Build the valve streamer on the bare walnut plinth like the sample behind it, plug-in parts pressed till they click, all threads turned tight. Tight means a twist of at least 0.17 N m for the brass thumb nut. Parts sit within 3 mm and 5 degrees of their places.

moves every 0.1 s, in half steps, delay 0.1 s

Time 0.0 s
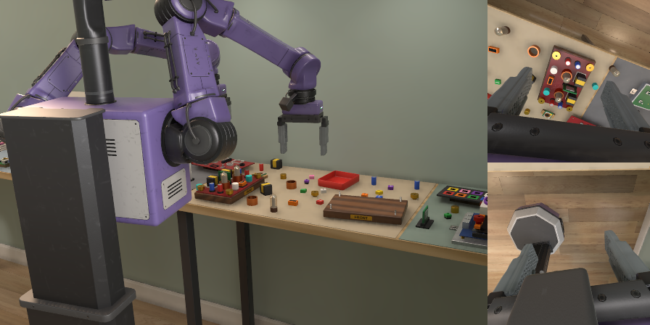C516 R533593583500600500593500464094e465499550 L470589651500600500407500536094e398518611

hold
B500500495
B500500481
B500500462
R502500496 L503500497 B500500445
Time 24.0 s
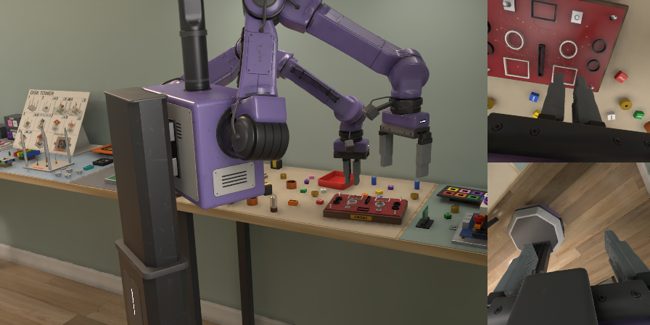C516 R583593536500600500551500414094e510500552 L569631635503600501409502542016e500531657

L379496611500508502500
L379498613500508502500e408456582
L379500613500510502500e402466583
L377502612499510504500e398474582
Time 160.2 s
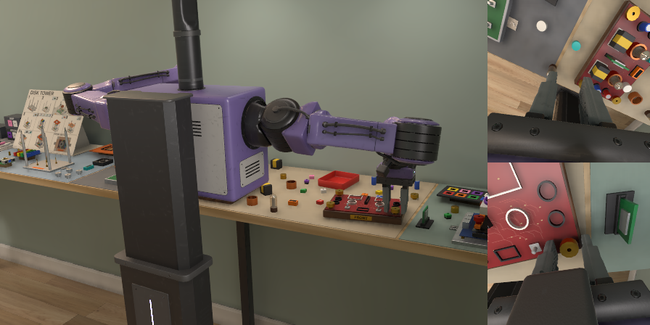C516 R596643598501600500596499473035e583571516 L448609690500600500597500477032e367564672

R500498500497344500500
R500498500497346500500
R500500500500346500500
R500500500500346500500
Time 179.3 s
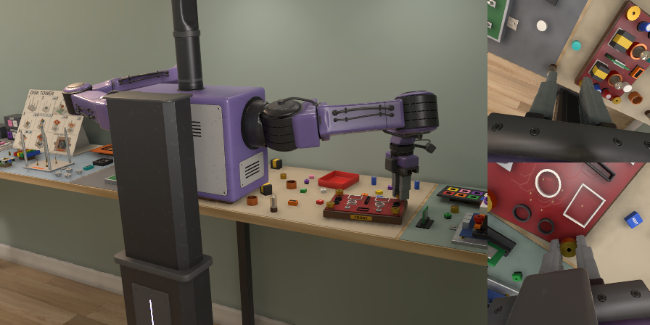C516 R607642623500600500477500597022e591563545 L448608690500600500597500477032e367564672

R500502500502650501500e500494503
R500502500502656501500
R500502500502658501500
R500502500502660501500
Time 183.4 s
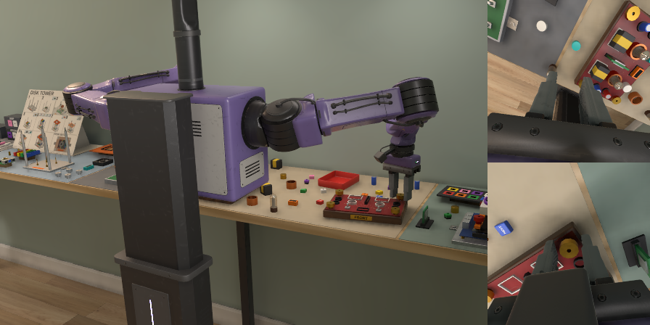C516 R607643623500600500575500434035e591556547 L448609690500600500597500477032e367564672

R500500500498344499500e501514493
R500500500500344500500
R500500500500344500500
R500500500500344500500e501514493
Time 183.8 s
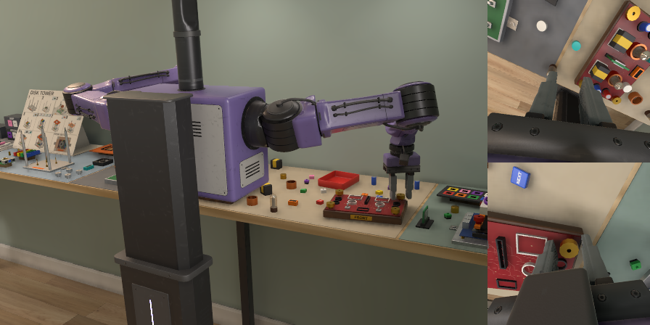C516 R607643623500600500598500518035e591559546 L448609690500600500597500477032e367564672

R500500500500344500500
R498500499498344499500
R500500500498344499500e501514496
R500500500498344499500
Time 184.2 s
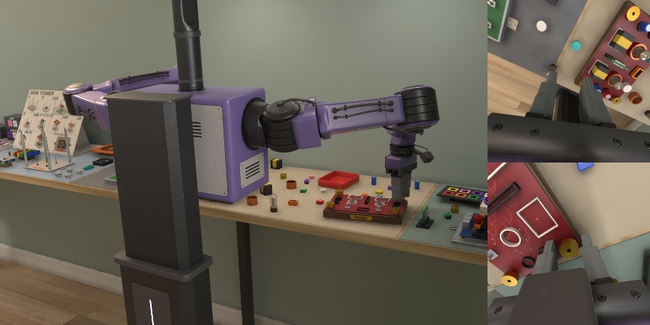C516 R607643623500600500555500584035e591561545 L448609690500600500597500477032e367564672

R500500500500344500500
R500500500500344500500
R498500499500344500500e501512493
R500500500500344500500
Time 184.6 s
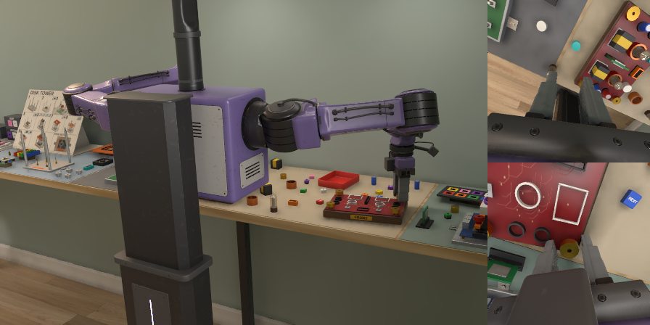C516 R607643623500600500477500597035e591562545 L448608690500600500597500477032e367564672

R498500499498344499500
R500500500498344499500
R500500500500344500500e501514496
R500500500500352500500
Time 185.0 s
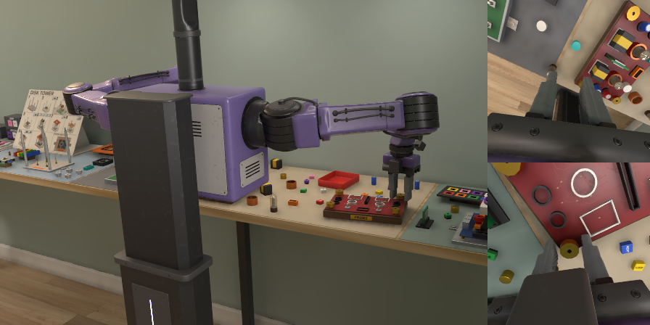C516 R607643623501600500414500551035e591564544 L448609690500600500597500477032e367564672

R501500498500390500500
R501500498500434500500
hold
hold
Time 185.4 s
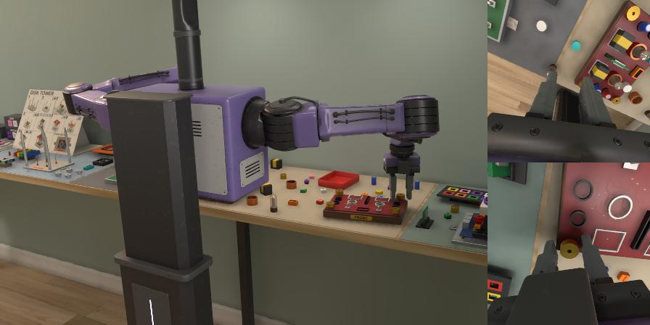C516 R607643623500600500400500505035e591565544 L448609690500600500597500477032e367564672

hold
hold
R500500500500544500465
R500500500500590500500
R500500500500630500500
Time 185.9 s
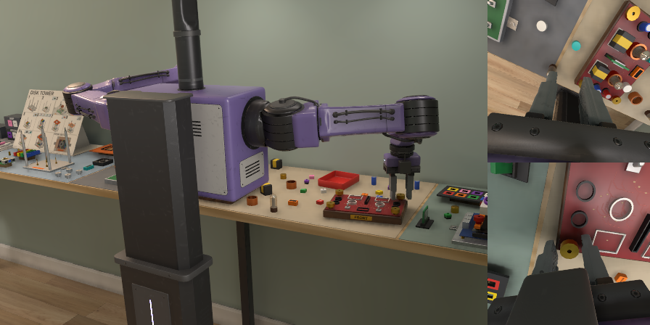C516 R607643623500600500401500512023e591565544 L448609690500600500597500477032e367564672

R500500500500648500500e500494503
R500500500500652500500
R500500500500654500500
R500500500500656500500
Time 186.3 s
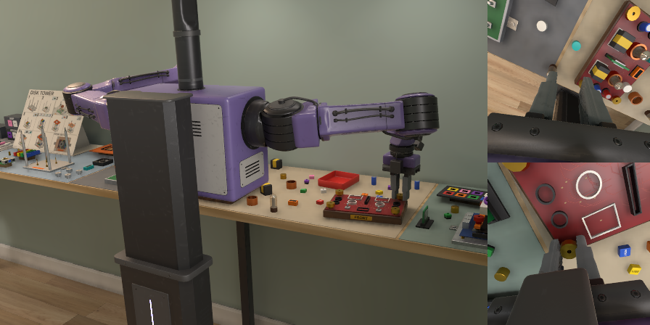C516 R607643623500600500435500576022e591563544 L448609690500600500597500477032e367564672

R501500498500656500500
R501500498500656500500e500494503
R501500498500656500500
R501500498500656500500
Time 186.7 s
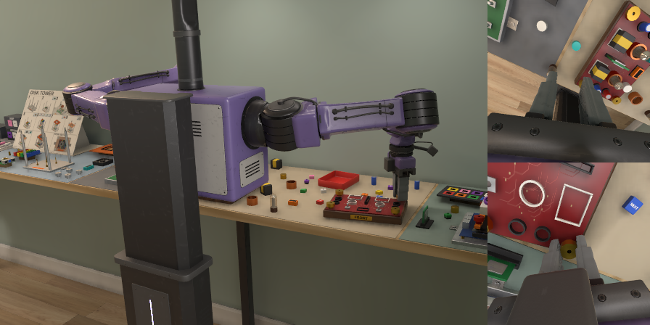C516 R607643623500600500510500600022e591562545 L448609690500600500597500477032e367563672

R501500498501656498500
R501500498501656498500
R501500498501656498500e499490502
R501500498501656498500
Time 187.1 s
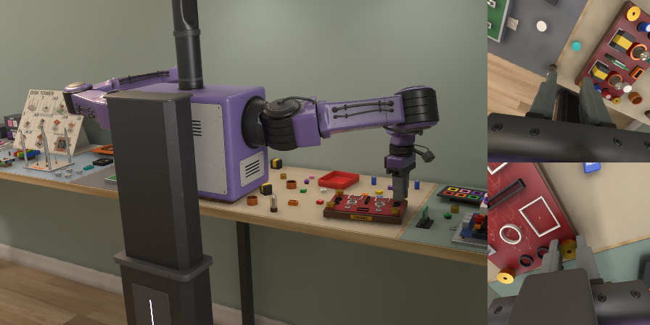C516 R607643623500600500579500562022e591560546 L448609690500600500597500477032e367563672

R500500497501656498500
R500500497500656500500
R500500497500656500500e499488504
R498500499500656500500
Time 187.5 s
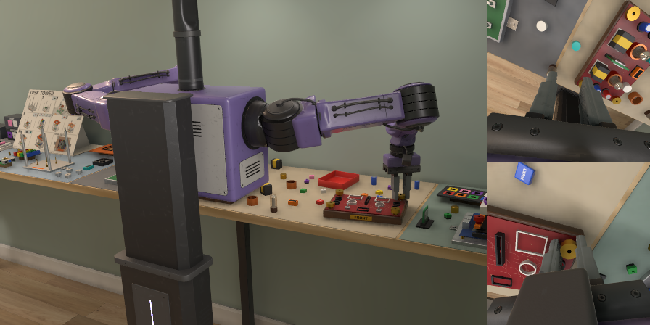C516 R607643623500600500599500486022e591558547 L448609690500600500597500477032e367564672

R498500499500656500500
R498500499500656500500e497484503
R498500499500656500500
R498500499500656500500
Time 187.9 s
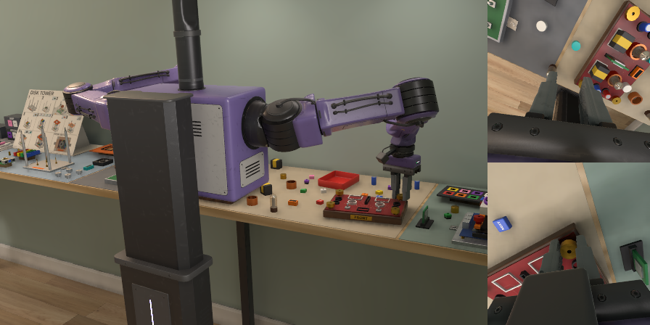C516 R607643623500600500566500425022e591556547 L448609690500600500597500477032e367564672

R498500499501656498500e498484506
R497500500501656498500
R497500500501656498500
R497500500500656500500e495476512
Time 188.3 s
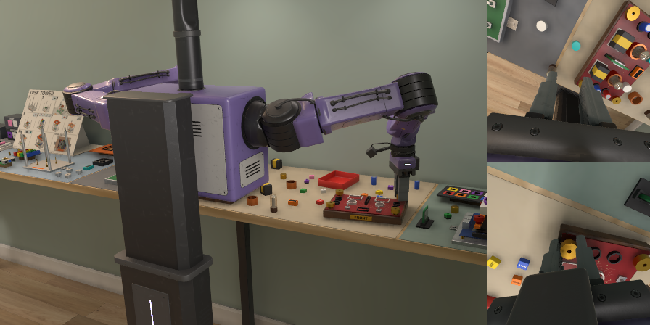C516 R607643623500600500481500402022e590553549 L448608690500600500597500477032e367564672

R497500500502648501500
R497500500500610500500
R497500500501566498500
hold
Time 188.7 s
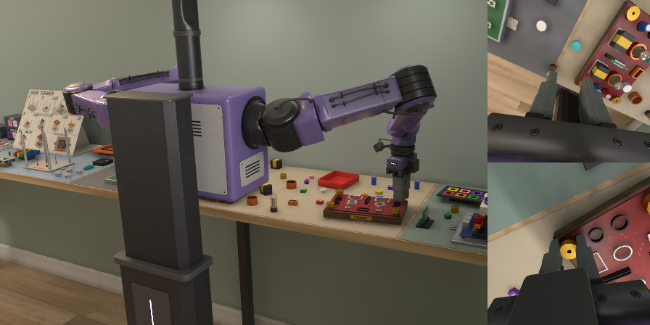C516 R607643623500600500422500438022e590549551 L448609690500600500597500477032e367563672

hold
hold
hold
R497500503500456500513
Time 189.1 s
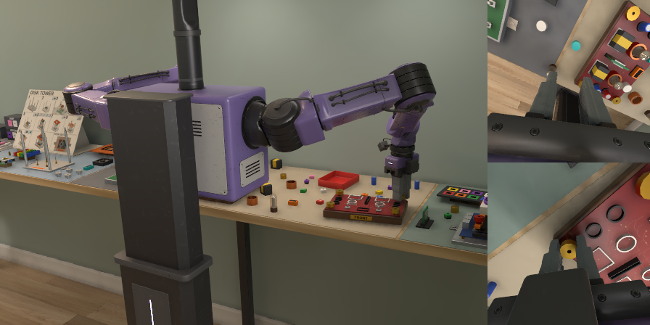C516 R607643623500600500417500444022e590549551 L448609690500600500597500477032e367563672

R497500503500410500500e505522488
R497500503500370500500
R500500500500352500500
R501500498500346500500
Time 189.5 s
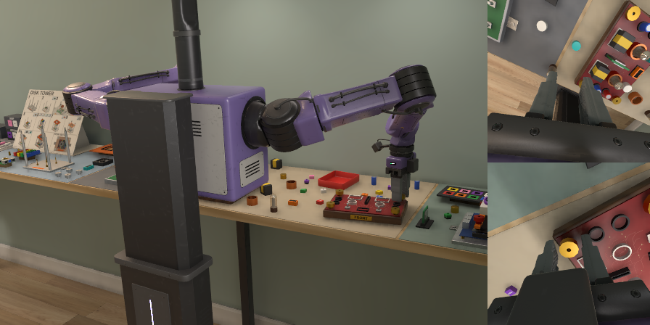C516 R607643623500600500447500415035e590552549 L448609690500600500597500477032e367564672

R500498500500344500500e504526485
R500498500500344500500
R500500500500344500500
R500500500500344500500
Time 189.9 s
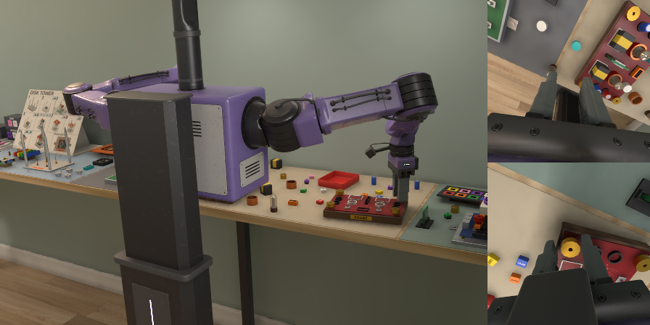C516 R607643623500600500525500403035e591555547 L448609690500600500597500477032e367564672

R500500500500344500500e502516491
R500500500500344500500
R500498500500344500500
R500498500500344500500e502520494
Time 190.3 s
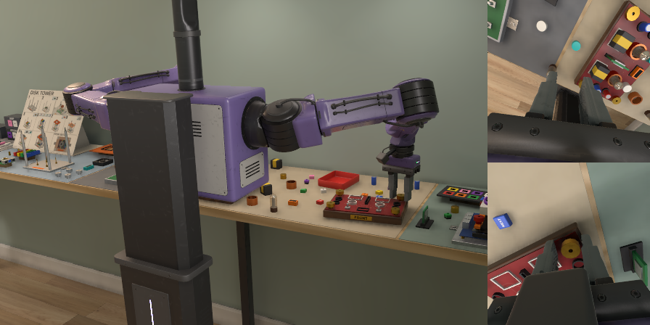C516 R607643623500600500587500451035e591557546 L448608690500600500597500477032e367564672

R500498500500344500500
R500500500500344500500
R500500500500344500500
R500500500500344500500
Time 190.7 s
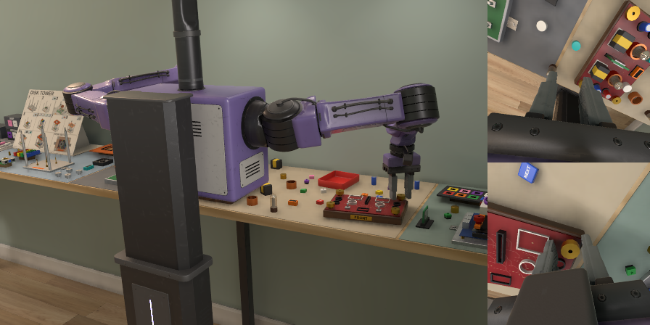C516 R607643623499600500596500529035e591560546 L448609690500600500597500477032e367564672

R500500500500344500500e501514496
R500498500500344500500
R500498500500344500500
R500498500501346498500
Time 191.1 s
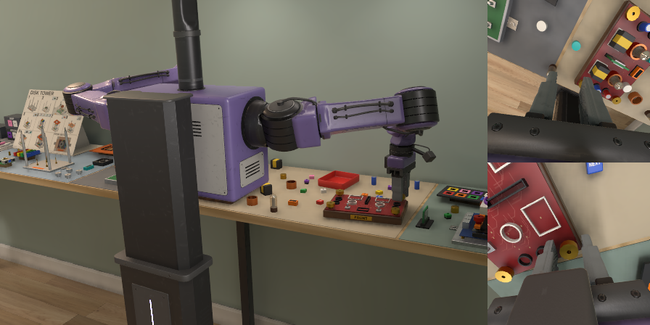C516 R607643623499600500545501589035e591562545 L448609690500600500597500477032e367564672

R500500500501346498500
R498500499500344500500e501516496
R500500500500344500500
R500498500500344500500
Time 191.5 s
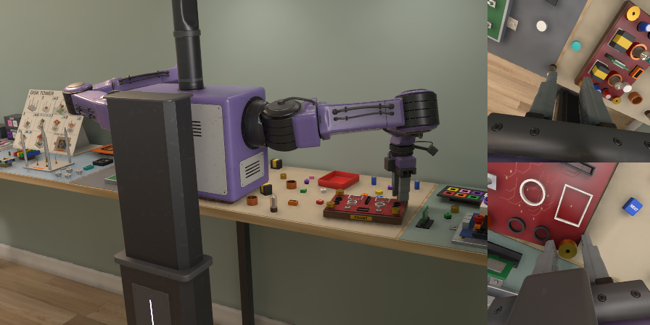C516 R607642623500600500467500594035e591563545 L448609690500600500597500477032e367564672

R500498500500344500500
R500498500500344500500
R499500502500352500500
R499500502500388500500
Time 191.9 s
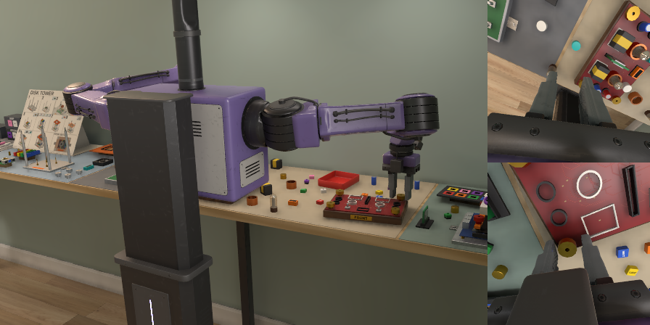C516 R607642623500600500409500541035e592564544 L448609690500600500597500477032e367564672

hold
hold
hold
hold
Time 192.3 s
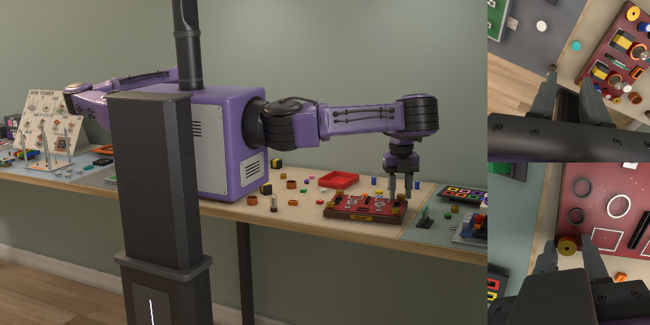C516 R607642623500600500400500504035e592564544 L448609690500600500597500477032e367564672

hold
R500500500500544500465e500502497
R501500498500590500500
R500500500502630501500
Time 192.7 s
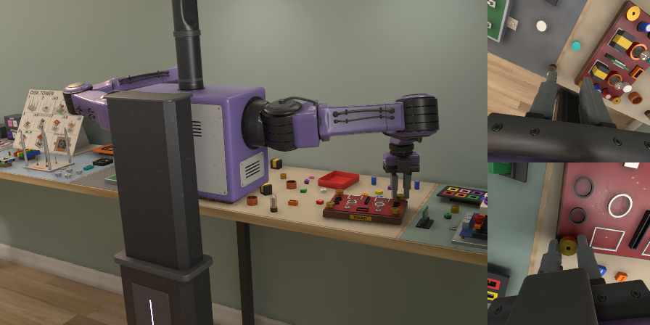C516 R607642623500600500402500519022e592565544 L448609690500600500597500477032e367564672

R500500500502648501500
R500500500500652500500e500496500
R500500500500654500500
R499500502500656500500
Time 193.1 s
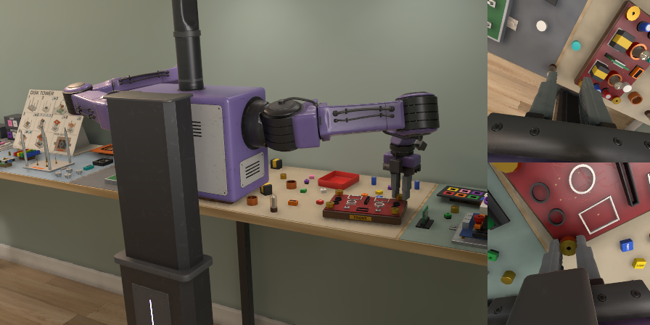C516 R607642623500600500442500582022e591564544 L448608690500600500597500477032e367564672

R499500502500656500500
R499500502502656501500
R500500503502656501500
R500500503502656501500e500494503
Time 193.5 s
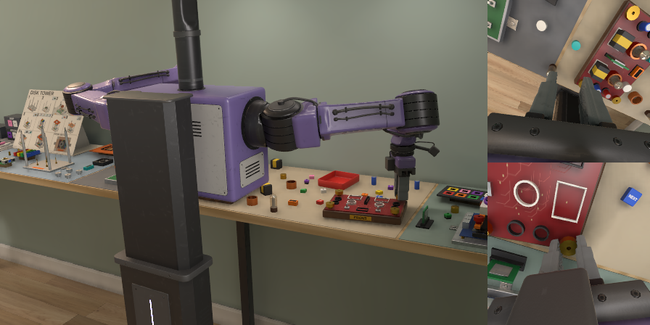C516 R607642623500600500519500598022e591562545 L448608690500600500597500477032e367564672

R500500503502656501500
R500500503502656501500
R500500500500656500500
R502498501500656500500
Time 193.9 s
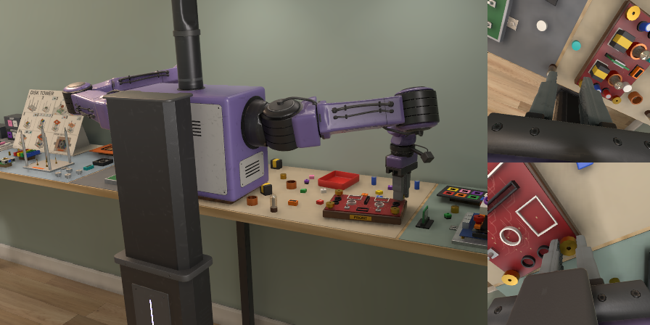C516 R607642623500600500584500554022e591560545 L448608690500600500597500477032e367563672

R502498501500656500500e499490502
R502498501500656500500
R502498501501656498500
R502498501501656498500
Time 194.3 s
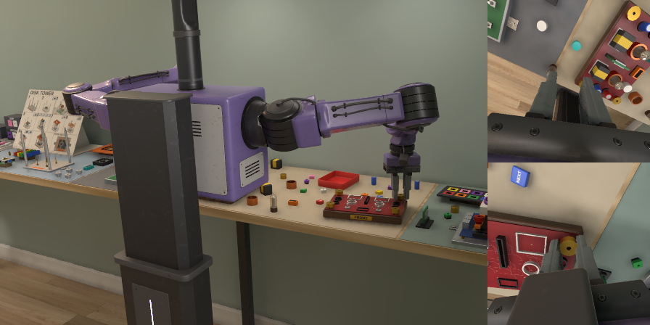C516 R607642623500600500597500477022e591558546 L448609690500600500597500477032e367564672

R503498500501656498500e497482503
R503498500501656498500
R503498500501656498500e497484503
R501498498500656500500
